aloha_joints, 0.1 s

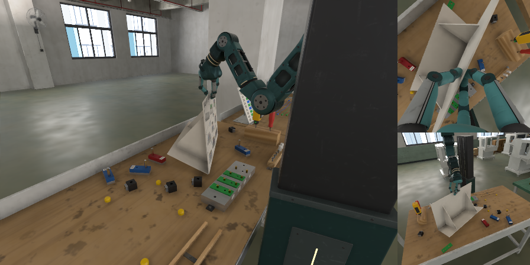R joints -67 26 116 7 -99 144, 291 424 303, 34 5 -94, 16 -99 0, 0, tips 0 -11 152, 4 2 151, -6 4 152. Torso joints 840. Base. Camera -572 125 493, 85 36 -38, 39 -92 1
[-1.171, 0.462, 2.025, 0.121, -1.727, 2.522, 0.00, 0.000, -0.011, 0.152, 0.004, 0.002, 0.151, -0.006, 0.004, 0.152, 0.840, 0.000, 0.000, 0.000]

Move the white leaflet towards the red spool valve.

[-1.176, 0.453, 2.041, 0.167, -1.732, 2.483, 0.17, 0.000, 0.014, 0.136, -0.023, -0.013, 0.128, 0.020, -0.012, 0.129, 0.840, 0.000, 0.000, 0.000]
